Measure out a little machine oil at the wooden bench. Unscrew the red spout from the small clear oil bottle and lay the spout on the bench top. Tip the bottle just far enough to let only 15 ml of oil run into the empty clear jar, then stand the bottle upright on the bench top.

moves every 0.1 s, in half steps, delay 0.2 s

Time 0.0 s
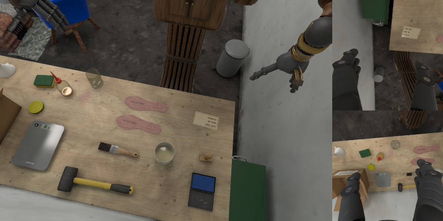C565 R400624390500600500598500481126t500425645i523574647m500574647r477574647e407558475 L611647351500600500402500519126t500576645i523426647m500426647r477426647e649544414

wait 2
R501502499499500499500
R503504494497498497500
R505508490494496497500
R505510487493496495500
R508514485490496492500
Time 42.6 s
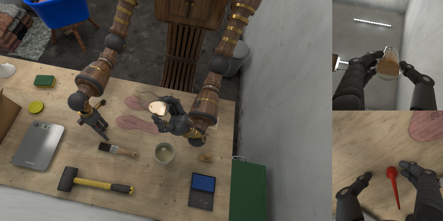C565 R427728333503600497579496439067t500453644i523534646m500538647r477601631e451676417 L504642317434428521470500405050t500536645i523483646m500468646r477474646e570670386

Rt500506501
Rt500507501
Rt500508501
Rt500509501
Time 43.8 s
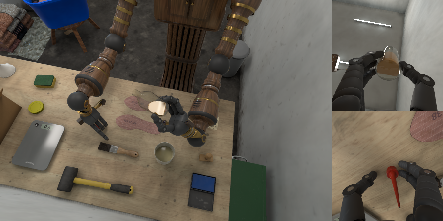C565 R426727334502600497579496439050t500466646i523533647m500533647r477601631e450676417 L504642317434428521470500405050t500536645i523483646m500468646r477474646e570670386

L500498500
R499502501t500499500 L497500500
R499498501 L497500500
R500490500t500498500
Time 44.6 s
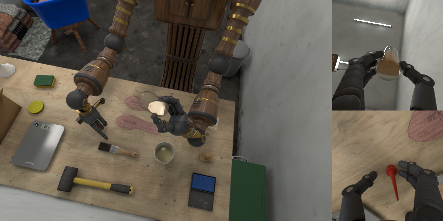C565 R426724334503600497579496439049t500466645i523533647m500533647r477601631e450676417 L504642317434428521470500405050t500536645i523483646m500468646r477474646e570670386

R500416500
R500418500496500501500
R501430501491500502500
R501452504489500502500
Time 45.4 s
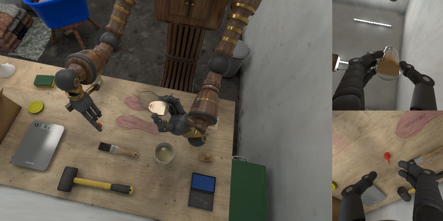C565 R426697334501599489579492439050t500466645i523533647m500533647r477601631e446674416 L504642318434428521470500405050t500536645i523483646m500468646r477474646e570670386

hold
L500498503
hold
hold
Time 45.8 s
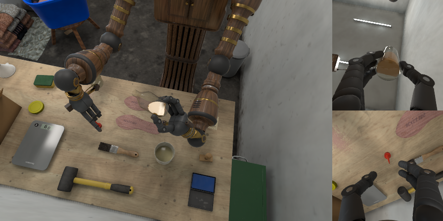C565 R426697334501599489579492439050t500466645i523533647m500533647r477601631e446673416 L504642317434428521470501405050t500536645i523483646m500468646r477474646e570670386

R502498496
hold
hold
R501500501
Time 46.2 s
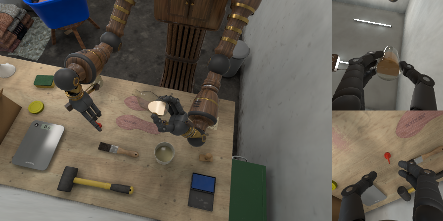C565 R426697334501599489579492439050t500466645i523533647m500533647r477601631e446673416 L504642318434428521470500405050t500536645i523483646m500468646r477474646e570670386

hold
R498500504t500496502i500504501m500503501r500500499
Rt500486504i500515503m500515503r500493506
Rt500473504i500527503m500527503r500482512
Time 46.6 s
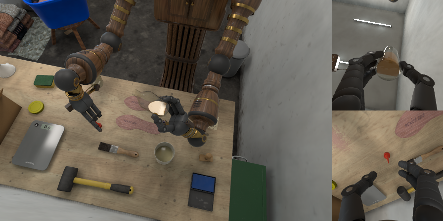C565 R426696334501599489579492439050t500465645i523533647m500533647r477601631e446673416 L504642317434428521470500405050t500536645i523483646m500468646r477474646e570670386

Rt500464499i500530500m500530500r500482511
R501498501t500472498i500527497m500527497r500481510
Ri500518497m500518497r500488506
Rt500490497i500510498m500510498r500493503
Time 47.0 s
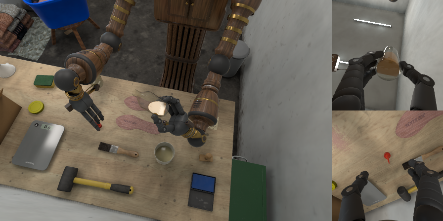C565 R426697334501599489579492439105t500438648i523561650m500560650r477584643e446673416 L504642317434428521470500405050t500536645i523483646m500468646r477474646e570670386

R500498500
Rt500499498i500499499m500499499r500497500
R509500498497500497500t500508499i500490500m500490500r500489500
R522502494495502491500t500511500i500488500m500488500r500488500
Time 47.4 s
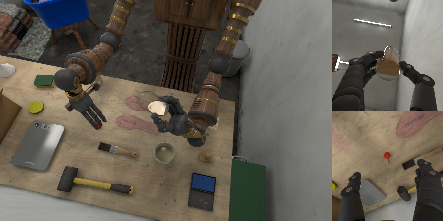C565 R426696334501599489579492439126t500426646i523574647m500574647r477574647e446673416 L504642317434428521470500405050t500536645i523483646m500468646r477474646e570670386

R543506488490506480500t500511500i500489500m500489500r500489500
R563508480485510468500t500508499i500490499m500490499r500490499
R580506478485512460500t500507499i500490499m500490499r500490499
R587500480484512455500t500506500i500496500m500496500r500496500
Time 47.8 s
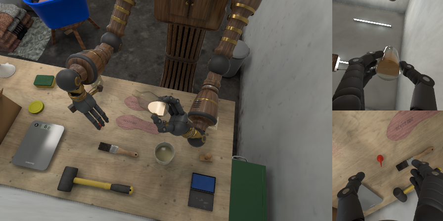C565 R433698331512598483576480438107t500437646i523561647m500561647r477561647e447674417 L504642317434428521470501405050t500536645i523483646m500468646r477474646e570670386

R586494482485514451500t500506500i500496500m500496500r500496500 L499498501
R583490484488516448500t500500501i500496501m500496501r500496501
R578482488491516449500t500496500i500499500m500499500r500499500
R575476494494514449500t500503500i500499500m500499500r500499500
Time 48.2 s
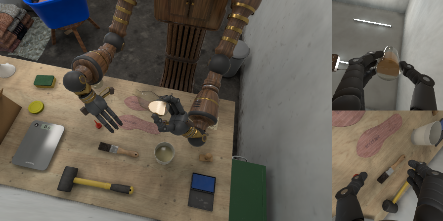C565 R453697326541586470557450435093t500443645i523554647m500554647r477554647e448678421 L504642318434428521470500405050t500536645i523483646m500468646r477474646e570670386

R571468498497514449500t500508500i500497500m500497500r500497500
R567464499500514446500t500502500i500500499m500500499r500500499 L501498501
R561460502503512446500t500505500i500498500m500498500r500498500 L501498501
R552458504504510448500t500501499i500501500m500501500r500501500
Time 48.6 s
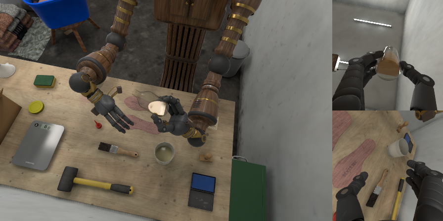C565 R469691324566564461526432432088t500445646i523551647m500551647r477551647e450682425 L504642317434428521470500405050t500536645i523483646m500468646r477474646e570670386

R544456506507510448500
R539454508508510449500
R532450509511508450500
R528450510512508448500
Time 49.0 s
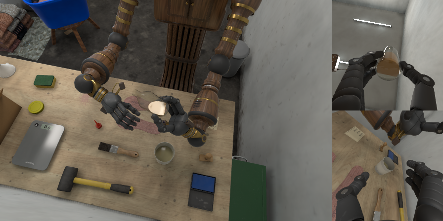C565 R480681325582536457493431428087t500447645i523551647m500551647r477551647e451685430 L504642317434428521470500405050t500536645i523483646m500468646r477474646e570670386

R521450511514506450500
R515452511514504450500 L500500500
R508450512514504450500
R502452511517502450500
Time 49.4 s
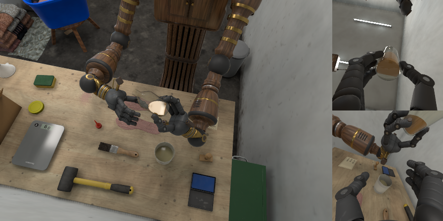C565 R486670327588508454465446423087t500447645i523552647m500552647r477552647e453687434 L504642317434428521470500405050t500536645i523483646m500468646r477474646e570670386

R498454510518500451500
R495456513519500450500
R489456512518498449500 L500498503
R487460509517496450500 L501498499
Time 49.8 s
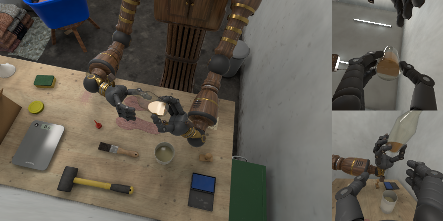C565 R486659329586481452448473419087t500447645i523552647m500552647r477552647e454690438 L504642318434428521469500405050t500536645i523483646m500468646r477474646e570670386

R481464506518496451500 Li500509497m500509499
R481464506519496453500
R493464501516496461500
R509462492510496472500
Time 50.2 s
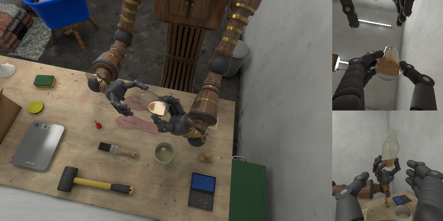C565 R482650331575458450446505416087t500447645i523552647m500552647r477552647e456692442 L504642317434428521470501405050t500536645i523483646m500468646r477474646e570670386

R518468487505498485500
R515480487
R509492492
hold
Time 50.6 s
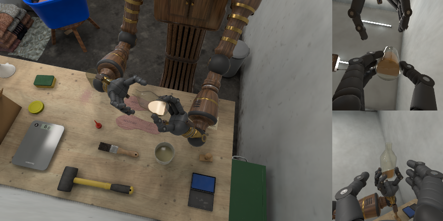C565 R484643329568448448451520415087t500447645i523552647m500552647r477552647e461693441 L504642317434428521470500405050t500536645i523483646m500468646r477474646e570670386

hold
hold
hold
hold
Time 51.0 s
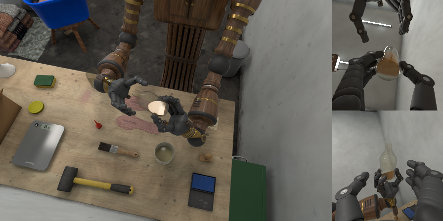C565 R484642328568448448451520415087t500447645i523552647m500552647r477552647e462693440 L504642317434428521470500405050t500536645i523483646m500468646r477474646e570670386

hold
R500500500
L501498504
R500498503 L501498501
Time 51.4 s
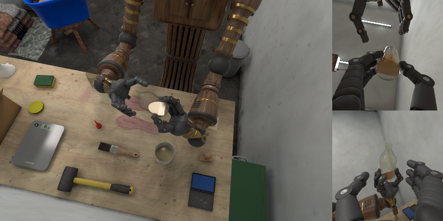C565 R485643328568448448451520415087t500447645i523552647m500552647r477552647e462693440 L504642317434428520470501405050t500536645i523483646m500468646r477474646e570670386

L499500499
L496500498
Rt500505500i500495500m500495500r500495500
R504494499
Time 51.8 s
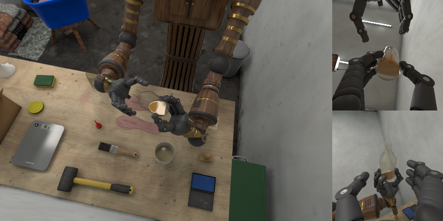C565 R485642328568448448450520416087t500447645i523552647m500552647r477552647e462693440 L504642317434428521470501405050t500536645i523483646m500468646r477474646e570670386

R512488495500498497500i500495500r500495500
R522482486502498496500t500503500i500495500m500495500r500495500
R531478477503498494500 L504500499
R532472473502496493500t500502500
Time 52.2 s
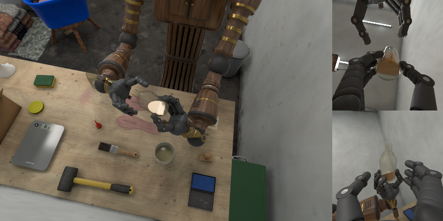C565 R486641327568447448451521415079t500451645i523547647m500547647r477547647e463692439 L504642318434428521470500405050t500536645i523483646m500468646r477474646e570670386

R532472473502496493500t500503500i500499500m500499500r500499500
R532472476502496493500i500498500m500498500r500498500
R528476480t500499500i500499500m500499500r500499500
R519480488500498497500t500501500i500500499m500500499r500500499
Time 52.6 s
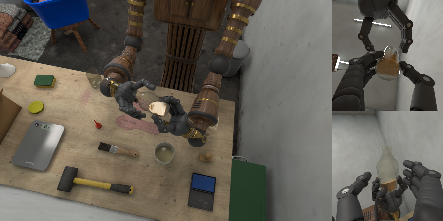C565 R493635321566445449455525414074t500453645i523544647m500544647r477544647e470691432 L505642317434428521470501405050t500536645i523483646m500468646r477474646e570670385

R512488495i500501500m500501500r500501500 L500496503
R504496496501500499500 L500498500
hold
R501500499 L501500499
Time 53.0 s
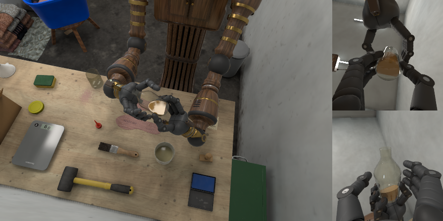C565 R496632319565444450456526414073t500453645i523544646m500544646r477544646e474689429 L504642318434428521470500405050t500536645i523483646m500468646r477474646e570670386

hold
Rt500505500i500495500m500495500r500495500
hold
Rt500505500i500495500m500495500r500495500
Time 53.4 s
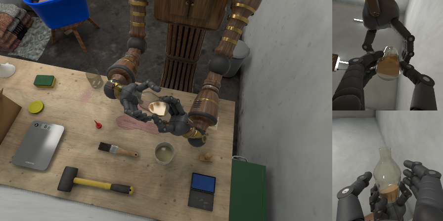C565 R497632318565444449456527414073t500454645i523544647m500544647r477544647e474689428 L504642317434428521470500405050t500536645i523483646m500468646r477474646e570670386

R497500503t500505500i500495500m500495500r500495500
Rt500505500i500495500m500495500r500495500
Rt500505500i500495500m500495500r500495500
Rt500505500i500495500m500495500r500495500 L499498501
